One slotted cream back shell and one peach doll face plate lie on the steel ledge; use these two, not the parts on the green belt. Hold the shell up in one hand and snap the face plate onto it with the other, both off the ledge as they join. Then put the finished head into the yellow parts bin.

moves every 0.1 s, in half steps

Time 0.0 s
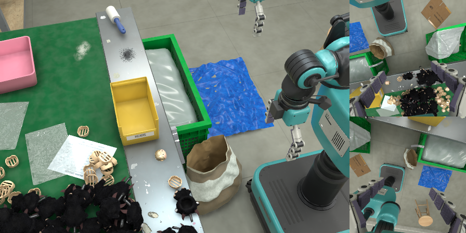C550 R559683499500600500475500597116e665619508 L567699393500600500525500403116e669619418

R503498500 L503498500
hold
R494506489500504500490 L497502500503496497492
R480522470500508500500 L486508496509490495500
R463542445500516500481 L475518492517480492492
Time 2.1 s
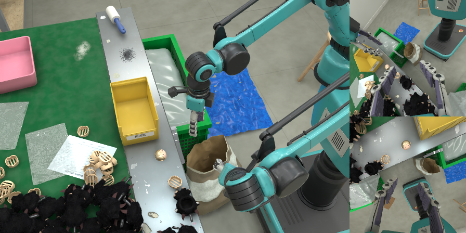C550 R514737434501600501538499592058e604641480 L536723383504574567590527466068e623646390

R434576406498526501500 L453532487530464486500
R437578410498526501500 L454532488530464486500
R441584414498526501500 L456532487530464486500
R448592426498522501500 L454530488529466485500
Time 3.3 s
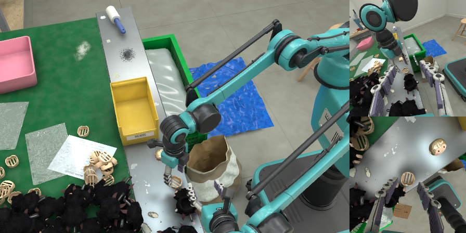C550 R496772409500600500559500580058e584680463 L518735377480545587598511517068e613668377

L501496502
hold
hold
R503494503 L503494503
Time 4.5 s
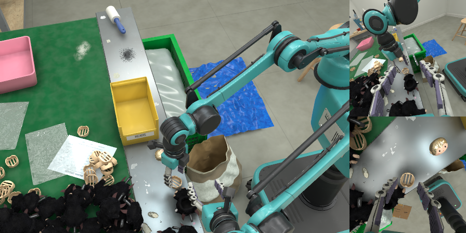C550 R496775410500600500559500581058e584681463 L518735378480545587598511517068e613667377

R501546502
R503530503500498500500
R503516503
hold
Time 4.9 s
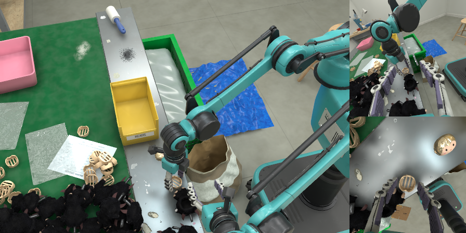C550 R497781410500600500558500581058e583685462 L518735377480545587598511517068e613667377

hold
hold
R501496502500500500460
R501496502500500500460
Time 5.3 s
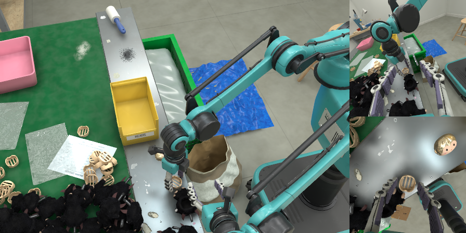C550 R497781410500600500558500581058e583685462 L518735377480545587598511517068e613667377

R501496502500500500460
hold
R501496502498500501460
R501496502498500501490
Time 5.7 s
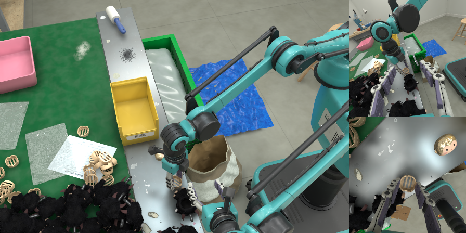C550 R497781409500600500558500581041e583685462 L518735377480545587598511517068e613667377

R503496503500500500490
R503496503500500500490
hold
hold
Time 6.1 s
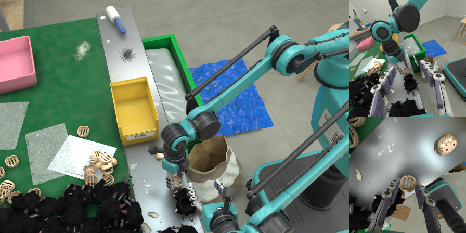C550 R497781410500600500558500581041e583684462 L518735377480545587598511517068e613667377

hold
hold
hold
hold
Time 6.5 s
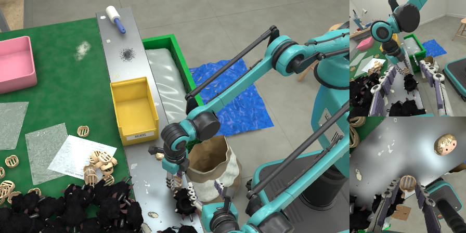C550 R497781410500600500558500581041e583684462 L518735377480545587598511517068e613667377

R500478503497494500500
R501460502496486501500
R501448502491476502500
R501446502487466503500
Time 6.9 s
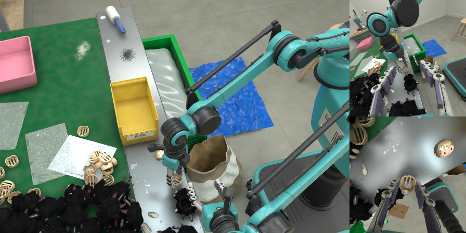C550 R497775409500600497550503586041e584681463 L518735377480545587598511517068e613667377

R501448502484460503500
R501448502483458501500
R503448500484458503500
R502448499484458503500 L498498504
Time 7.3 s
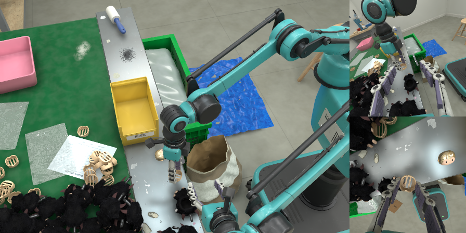C550 R497767409500599488528512595041e585673467 L518735378480545587598511517068e613667377

R503448497484456503500 L485508517504494499500
R506448498483456501500 L471522534510488497500
R506450498483456501500 L452540552517480492500
R506450498483458501500 L439550565520476489500
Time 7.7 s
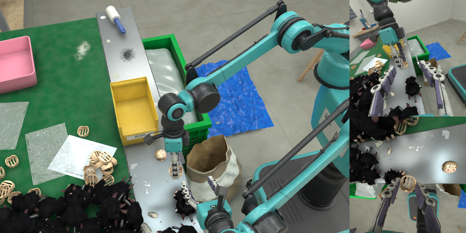C550 R497758408504598479502521598041e586668470 L512740383474540588597507525068e611670378

R506450498484458503500 L438552576520478489500
R506448498484458503500 L445548578515482493500
R507452497484460503500 L456540579509488495500
R507456497486464501500 L467530573
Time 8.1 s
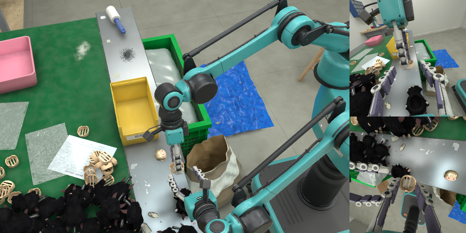C550 R498751408509595471478530593041e586666472 L503748396468534588594500534068e605677381

R506464498488472502500 L476522563
R503472500491480502500 L483516549
R501482502496488501500 L491508530
R501490502497494500500
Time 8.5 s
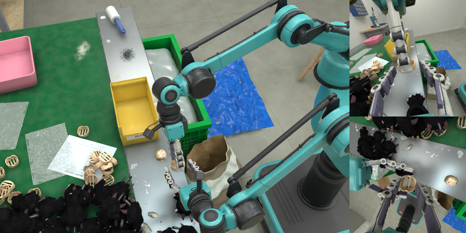C550 R498747407512594468468534588041e586665473 L500751404467534588594500535068e603678385

L499498506
hold
hold
L501496502500500500460
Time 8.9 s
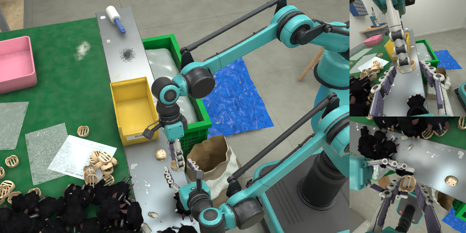C550 R498747407512594468467534588041e586666473 L500751404467534588594500535068e603678385

L501496502500500500460
L501496502500500500460
L501496502500500500460
L501496502500500500460
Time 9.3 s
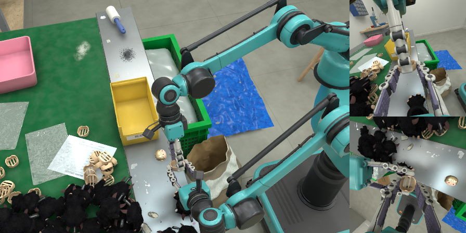C550 R498747407512594468467534588041e586666473 L499751404467534588594500535045e602678385

L503496503500500500490
R501498502498500501517 L503496503500500500490
L503496503500500500490
hold
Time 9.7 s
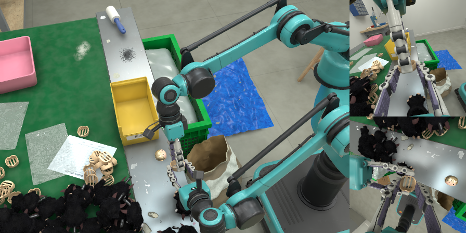C550 R498747407512594468467534588041e586665473 L499751404467534588594500535045e603678385

hold
hold
hold
hold
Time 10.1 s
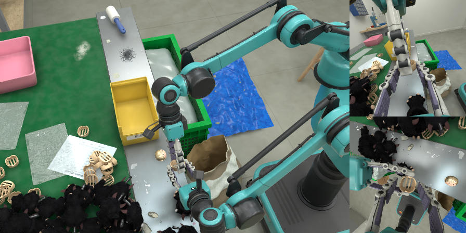C550 R498747407512594468467534588058e586665473 L500751404467534588594499535045e603678386

hold
R499484508500498500500
R495462519501494502500
R489454534503484503500
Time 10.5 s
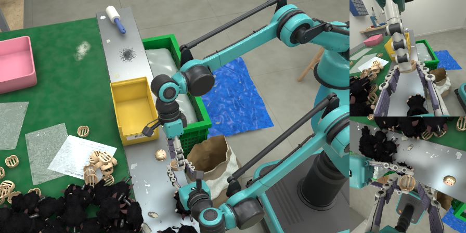C550 R498744409512594468465534587058e586665474 L499751404467534588594499535045e603678385

R484462547503472507500
R480480552505460509500
R477494554506456511500
R478504552506454511500
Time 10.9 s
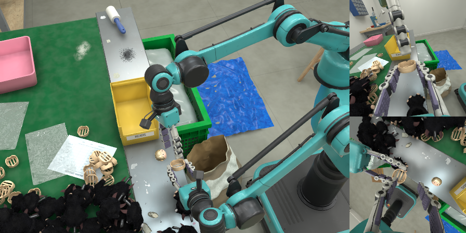C550 R494741417514596474445529578058e584666476 L499751404467534588594499535045e603678385

R479514548504452512500
R481524546506452511500
R481530546506452511500
R481532546507454512500
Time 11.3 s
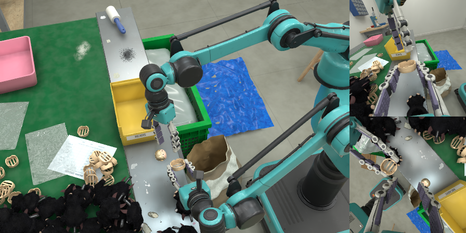C550 R490745425514597481424523560058e581671477 L500751404467534588594499535045e603678385

R482532545507454512500
R481532544506454511500
R481532544506452511500
R481534544504452512500
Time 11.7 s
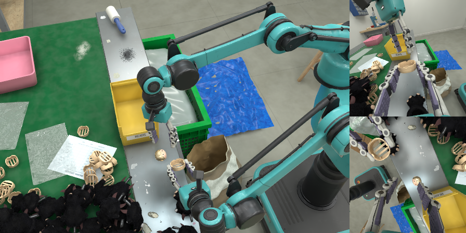C550 R487750431513598487410517540058e579675478 L500751404467534588594499535045e603678385

R483534542506454513500
R486536537507454512500
R488538530506454511500
R491542520506454511500
